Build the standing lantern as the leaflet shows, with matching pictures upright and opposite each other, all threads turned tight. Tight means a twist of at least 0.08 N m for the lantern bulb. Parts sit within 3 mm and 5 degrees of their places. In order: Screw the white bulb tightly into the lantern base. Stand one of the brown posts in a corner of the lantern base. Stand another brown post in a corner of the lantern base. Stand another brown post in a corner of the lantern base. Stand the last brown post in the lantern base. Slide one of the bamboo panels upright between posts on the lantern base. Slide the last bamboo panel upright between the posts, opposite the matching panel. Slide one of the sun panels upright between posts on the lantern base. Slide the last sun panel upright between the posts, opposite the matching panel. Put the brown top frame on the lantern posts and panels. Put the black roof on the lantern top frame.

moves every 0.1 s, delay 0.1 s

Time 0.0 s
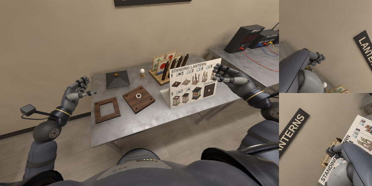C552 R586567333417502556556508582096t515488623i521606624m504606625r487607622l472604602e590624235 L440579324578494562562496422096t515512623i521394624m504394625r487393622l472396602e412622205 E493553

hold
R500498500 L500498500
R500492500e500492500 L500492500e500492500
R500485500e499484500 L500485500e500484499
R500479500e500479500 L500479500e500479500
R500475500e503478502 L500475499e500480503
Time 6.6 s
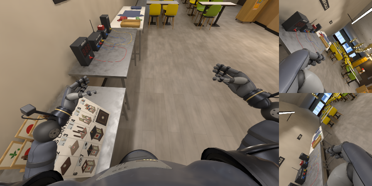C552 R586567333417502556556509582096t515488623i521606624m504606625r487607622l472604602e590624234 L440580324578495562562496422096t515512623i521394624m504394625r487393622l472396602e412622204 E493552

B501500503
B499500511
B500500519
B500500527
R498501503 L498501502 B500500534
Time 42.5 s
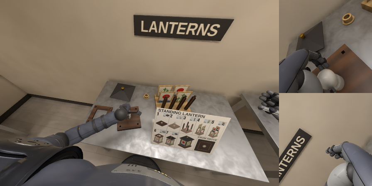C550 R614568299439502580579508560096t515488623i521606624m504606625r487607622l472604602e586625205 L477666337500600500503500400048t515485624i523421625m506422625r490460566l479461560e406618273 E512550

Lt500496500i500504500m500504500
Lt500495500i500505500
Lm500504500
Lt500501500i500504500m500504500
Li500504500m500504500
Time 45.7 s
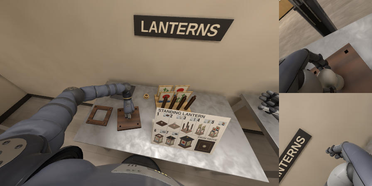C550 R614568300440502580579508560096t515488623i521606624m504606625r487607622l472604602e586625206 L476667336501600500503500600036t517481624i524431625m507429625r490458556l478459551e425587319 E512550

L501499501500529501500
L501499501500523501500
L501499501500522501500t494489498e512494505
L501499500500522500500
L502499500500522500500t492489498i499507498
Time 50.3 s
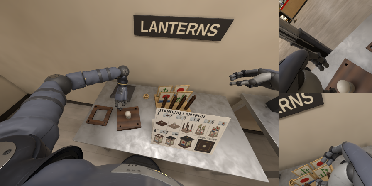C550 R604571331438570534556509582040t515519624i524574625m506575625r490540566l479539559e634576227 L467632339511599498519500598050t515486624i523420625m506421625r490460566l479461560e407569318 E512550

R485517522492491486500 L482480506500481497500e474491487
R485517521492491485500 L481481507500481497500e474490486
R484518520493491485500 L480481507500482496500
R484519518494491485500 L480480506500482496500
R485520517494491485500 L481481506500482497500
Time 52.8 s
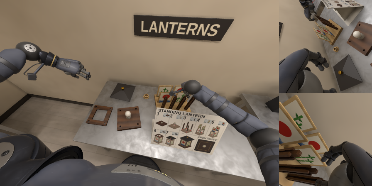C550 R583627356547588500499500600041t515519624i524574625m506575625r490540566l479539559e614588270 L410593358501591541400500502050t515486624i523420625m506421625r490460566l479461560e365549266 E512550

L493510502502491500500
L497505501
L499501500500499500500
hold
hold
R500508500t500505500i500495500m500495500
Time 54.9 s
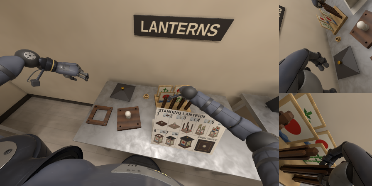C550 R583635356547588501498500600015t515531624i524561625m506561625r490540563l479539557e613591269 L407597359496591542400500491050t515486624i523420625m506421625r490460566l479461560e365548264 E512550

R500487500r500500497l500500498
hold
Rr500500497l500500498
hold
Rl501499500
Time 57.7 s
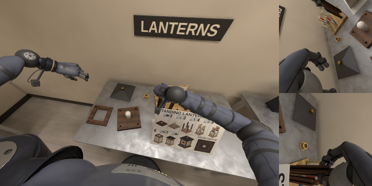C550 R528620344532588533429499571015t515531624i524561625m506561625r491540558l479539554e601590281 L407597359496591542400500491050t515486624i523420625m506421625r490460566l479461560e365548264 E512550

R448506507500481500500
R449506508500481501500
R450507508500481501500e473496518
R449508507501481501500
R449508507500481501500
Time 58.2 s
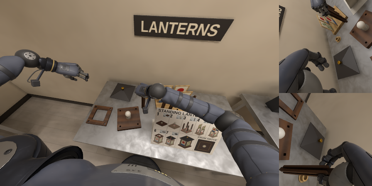C550 R500623349519589543409500541015t515531624i524561625m506561625r491540558l479539554e585590292 L407597359496591542400500491050t515486624i523420625m506421625r490460566l479461560e365548264 E512550

R449509506500480501500
R449509505500481501500
R450510503500481501500
R451510501500481501500e464487513
R454512499500482501500e465484512
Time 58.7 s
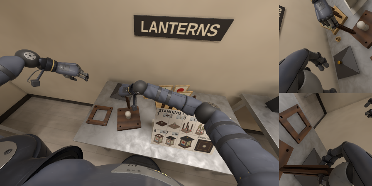C550 R471629351502589546400499506015t515531624i524561625m506561625r491540558l479539554e565586299 L407597359496591542400500491050t515486624i523420625m506421625r490460566l479461560e365548264 E512550

R465512498500486501500e471492506
R478512497500490501500e480500501
R490507498
hold
hold
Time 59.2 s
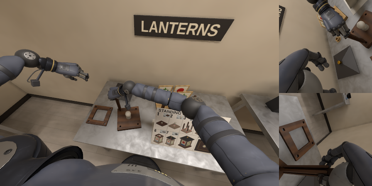C550 R456634350492589545401498487015t515531624i524561625m506561625r491540558l479539554e555584300 L407597359496591542400500491050t515486624i523420625m506421625r490460566l479461560e365548264 E512550

R501500500500500500500
hold
hold
R499501500501502500500
R498502500503504501500
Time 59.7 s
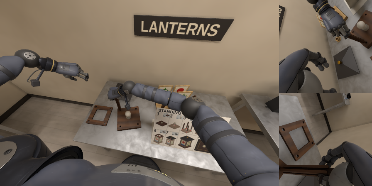C550 R457634351492589546401498487015t515531624i524561625m506561625r491540558l479539554e555584300 L407597359496591542400500491050t515486624i523420625m506421625r490460566l479461560e365548264 E512550

hold
hold
hold
R501499499
R501499497
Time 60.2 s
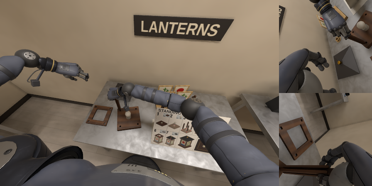C550 R456634351493587548401498490015t515531624i524561625m506561625r491540558l479539554e555585300 L407597359496591542400500491050t515486624i523420625m506421625r490460566l479461560e365548264 E512550

R501500497
R501501497
R500504498
R500508499
R500510500
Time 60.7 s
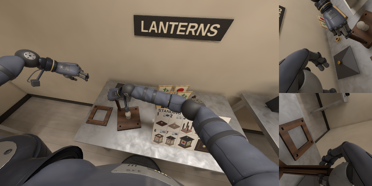C550 R456636349493587548401498490015t515531624i524561625m506561625r491540558l479539554e555586299 L407597359496591542400500491050t515486624i523420625m506421625r490460566l479461560e365548264 E512550

R500509500
R500509499
R501508499
R501505500
hold
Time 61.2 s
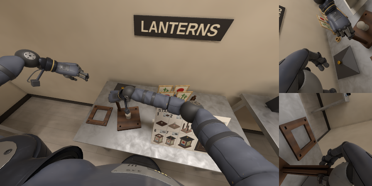C550 R456640349493587548401498490015t515531624i524561625m506561625r491540558l479539554e555588298 L407597359496591542400500491050t515486624i523420625m506421625r490460566l479461560e365548264 E512550

R500501500
hold
Rt501510497i499495498m500495498l500499501
Rt500503499i500498499m500498499l500500501
Rt500499500i500501500m500501500l500501500
Rt500498500i500503500m500502500l500501500
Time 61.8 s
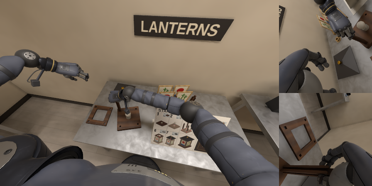C550 R456641349493587548401498490017t514530624i524561625m506562625r491540558l479538554e555588299 L407597359496591542400500491050t515486624i523420625m506421625r490460566l479461560e365548264 E512550

Rt500497500i500504500m500504500
hold
Rt500499500i500504500m500503500r500500502l501500501
Rt501500500r500499503l500500503
Rr499501504l500500503
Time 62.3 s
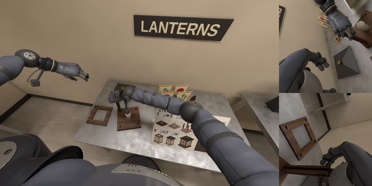C550 R456641349493587548401498490024t514527624i524566625m507566625r491540560l479539555e555588298 L407597359496591542400500491050t515486624i523420625m506421625r490460566l479461560e365548264 E512550

Rr499500504l500500503
hold
Rr500500502l500500502
Rr500500502
Rr500500502
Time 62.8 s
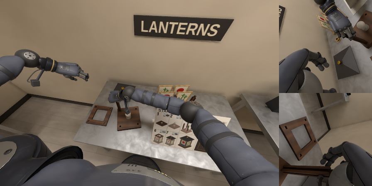C550 R456641349493587548401498490025t515527624i524567625m507566625r490540564l478539559e555588298 L407597359496591542400500491050t515486624i523420625m506421625r490460566l479461560e365548264 E512550

hold
hold
hold
hold
hold
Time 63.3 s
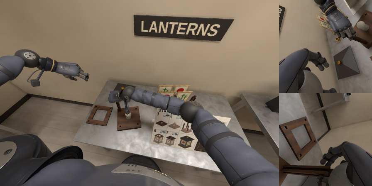C550 R456641349493587548401498490025t515527624i524567625m507566625r490540565l478539559e555588298 L407597359496591542400500491050t515486624i523420625m506421625r490460566l479461560e365548264 E512550

hold
R500489500t500495500i500504500m500505500
R500477500500501500500t500492500i500507500m500508500
R501468500498503499500
R502465500496506499500
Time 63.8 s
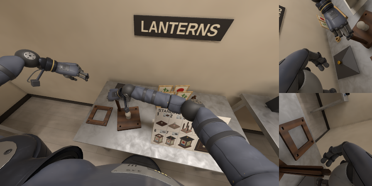C550 R456632349494588547400498492038t515520624i524573625m507573625r490540565l478539559e556584300 L407597359496591542400500491050t515486624i523420625m506421625r490460566l479461560e365548264 E512550

R507462500494510500500e506477509
R514463501492514500500e511469511
R523467502491516501500e516476508
R530472502490516501500e521489502
R535477502490515502500
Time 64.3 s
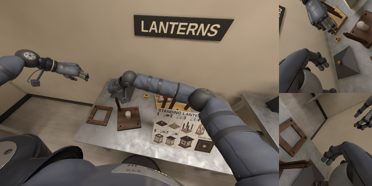C550 R466614350504594534402498517040t515519624i524574625m507574625r490540565l478539559e563573304 L407597359496591542400500491050t515486624i523420625m506421625r490460566l479461560e365548264 E512550

R537482502491515502500
R539487503491516502500
R540490503491516503500
R541493503491515504500
R542496503491515504500
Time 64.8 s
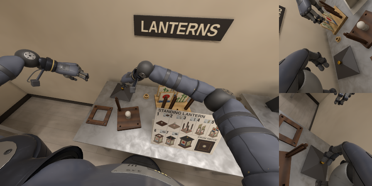C550 R488607351505599516411498546040t515519624i524574625m507574625r490540565l478539559e579572301 L407597359496591542400500491050t515486624i523420625m506421625r490460566l479461560e365548264 E512550

R542498503492515504500
R543499503492515505500
R542501503492516505500e531501485
R542503503493516506500
R542505503493515506500
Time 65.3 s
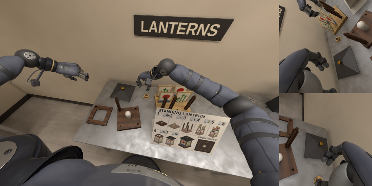C550 R510607352498600500429498570040t515519624i524574625m507574625r490540565l478539559e596574293 L407597359496591542400500491050t515486624i523420625m506421625r490460566l479461560e365548264 E512550

R543507503493515507500
R542507503494515507500
R542508503495516507500
R542510502495516508500
R541512502495515508500
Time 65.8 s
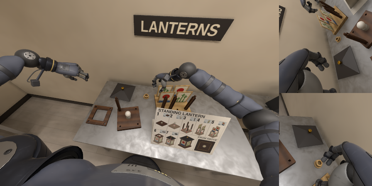C550 R533611353482598492452499588040t515519624i524574625m507574625r490540565l478539559e610579281 L407597359496591542400500491050t515486624i523420625m506421625r490460566l479461560e365548264 E512550

R541513502496515508500
R541514502496516508500
R540515501497516509500e518504473
R539517501498515509500e517503473
R538518500498515509500
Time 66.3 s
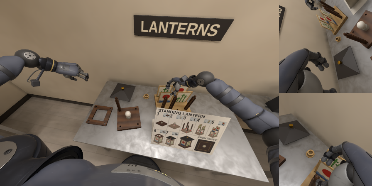C550 R554619354464593493480499598040t515519624i524574625m507574625r490540565l478539559e620582266 L407597359496591542400500491050t515486624i523420625m506421625r490460566l479461560e365548264 E512550

R535518500498514508500
R527516500499511507500
R518513500500508505500 L500500500
R509508500500505502500
hold
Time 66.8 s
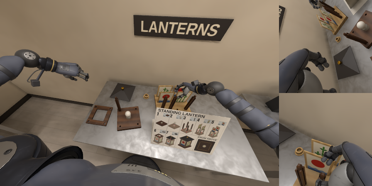C550 R567627355453588499499500600040t515519624i524574625m507574625r490540565l478539559e623584258 L407597359496591542400500491050t515486624i523420625m506421625r490460566l479461560e365548264 E512550

R500500500
hold
R500501500t500504500i500496500m500496500
R500509500t500505500m500495500
R500518500i500496500m500495500
R499522500t500504500i500496500m500495500
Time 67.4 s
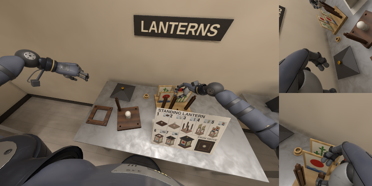C550 R567629355453589499499500600033t515523624i524571625m507570625r490540565l478539559e623586257 L407597359496591542400500491050t515486624i523420625m506421625r490460566l479461560e365548264 E512550

R499522500t500503500i500496500m500495500
R500521499t500503500i500496500m500495500
R500518499t500503500i500496500m500495500
R500511500t500504500i500496500m500495500
Ri500496500m500495500
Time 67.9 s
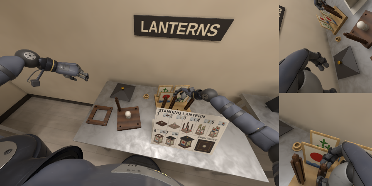C550 R567640355453588499499500600021t515527624i524565625m507563625r490540565l478539559e621590257 L407597359496591542400500491050t515486624i523420625m506421625r490460566l479461560e365548264 E512550

R500500500t500504500i500496500m500495500
Rt500499500i500496500m500500499
Ri500495500m500501499
R500498500t500504499i500499500m500497499
R500490500t501511498i499498499m499494499r500501499l501500499
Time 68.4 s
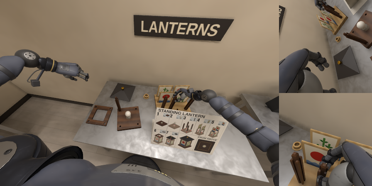C550 R567640355453588499499500600018t515527625i524559626m507561625r490540565l478539559e621590257 L407597359496591542400500491050t515486624i523420625m506421625r490460566l479461560e365548264 E512550

R500480500t501516496i499496498m499492498r500500497l501500497
R500476500t501516496i499494498m499492497
R500479499r500500497l501501497
R500487500r500500497l501501497
hold
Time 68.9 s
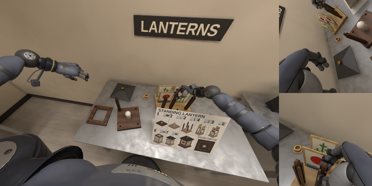C550 R567631355454589500499500600015t515530624i524560625m506559626r490540562l479539556e623586257 L407597359496591542400500491050t515486624i523420625m506421625r490460566l479461560e365548264 E512550

Rr500500497l500500498
hold
Rr500501498l501499500
hold
hold
Rl501499501
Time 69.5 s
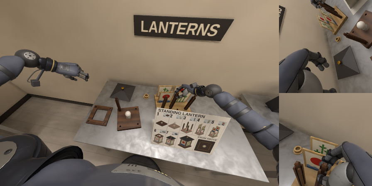C550 R567631355453588499499500600015t515530624i524560625m506559626r490541558l480538554e623586257 L407597359496591542400500491050t515486624i523420625m506421625r490460566l479461560e365548264 E512550

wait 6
R498492491
R494483483500499500500
R483479477500498500500e509490491
R470479475501497500500
R458484481501496499500
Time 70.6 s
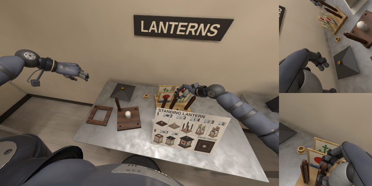C550 R561624347453589499497500600015t515530624i524560625m506559626r490541558l480538554e626583254 L407597359496591542400500491050t515486624i523420625m506421625r490460566l479461560e365548264 E512550

R451491491500495499500
R448496500500496500500
R449500505500496500500
R449503508501496499500
R450504510501496499500e469511532
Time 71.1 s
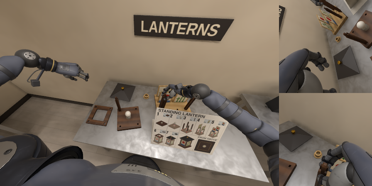C550 R535620344455589496489499599015t515530624i524560625m506559626r490541558l480538554e615590267 L407597359496591542400500491050t515486624i523420625m506421625r490460566l479461560e365548264 E512550

R450506512501496499500e467508532
R450506514501496500500
R451508515
R452510516
R454513515
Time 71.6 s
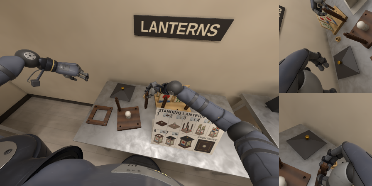C550 R507624352456589494483498599015t515530624i524560625m506559626r490541558l480538554e594595282 L407597359496591542400500491050t515486624i523420625m506421625r490460566l479461560e365548264 E512550

R459517513
R473519508
R487518504
R496512501
hold
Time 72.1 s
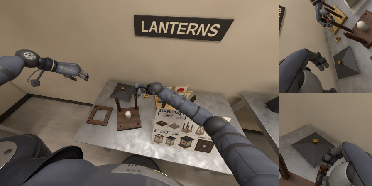C550 R492634357456590494483498599015t515530624i524560625m506559626r490541558l480538554e581600286 L407597359496591542400500491050t515486624i523420625m506421625r490460566l479461560e365548264 E512550

hold
hold
R501501500
R502502500
R503505500e502498501
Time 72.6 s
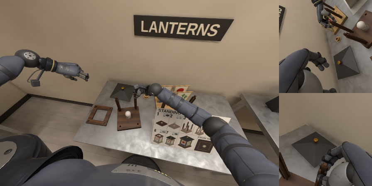C550 R492634357456589495484498599015t515530624i524560625m506559626r490541558l480538554e582600286 L407597359496591542400500491050t515486624i523420625m506421625r490460566l479461560e365548264 E512550

R502508500
R501509500
R499509499
R499509499
R500509499
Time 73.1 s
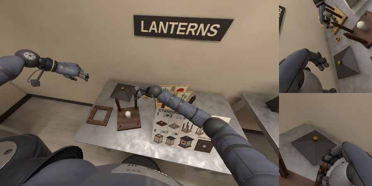C550 R492639357456589495484498599015t515530624i524560625m506559626r490541558l480538554e581601285 L407597359496591542400500491050t515486624i523420625m506421625r490460566l479461560e365548264 E512550

hold
R500501500
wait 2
Rt500507498i499497499m500496498l499500500
Rt499500500i500499500m500499500l500500501
Rt500499500i500502500m500502500l501500500
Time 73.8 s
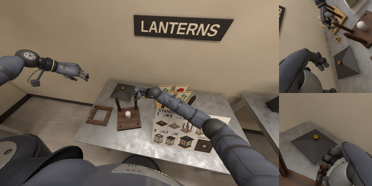C550 R492640357456589495484498599017t515529625i524561626m506560626r490541558l479538555e581601285 L407597359496591542400500491050t515486624i523420625m506421625r490460566l479461560e365548264 E512550

Rt500498500i500503500m500503500l501500500
Rt500497500i500504500m500504500
Rt500496500i500504500m500504500
Rt500499500i500504500m500505500r500500502l500500502
Rr500500504
Rl500501504
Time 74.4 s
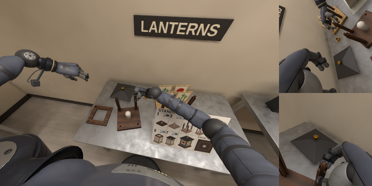C550 R492641357456589495484498599026t515525625i524566625m506566626r490541559l479538555e581601285 L407597359496591542400500491050t515486624i523420625m506421625r490460566l479461560e365548264 E512550

Rt500501500
Rr500500502l500501503
Rr500500502
hold
Rr500500502
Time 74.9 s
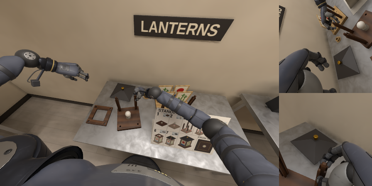C550 R492641357456589495484498599026t515526625i524567626m506568626r490541564l479539560e581601285 L407597359496591542400500491050t515486624i523420625m506421625r490460566l479461560e365548264 E512550

hold
hold
Rr500500501
hold
R501494500t500493500i500507500m500507500
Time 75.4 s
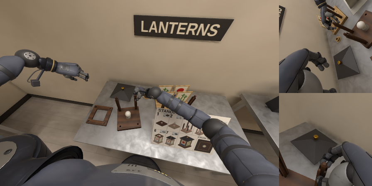C550 R492641357456589495484498599026t515526625i524567626m506568626r491541566l479539560e581601285 L407597359496591542400500491050t515486624i523420625m506421625r490460566l479461560e365548264 E512550

R501483500
R502475500500500499500
R505475499500500498500
R516478499501501496500
R531483499501501492500
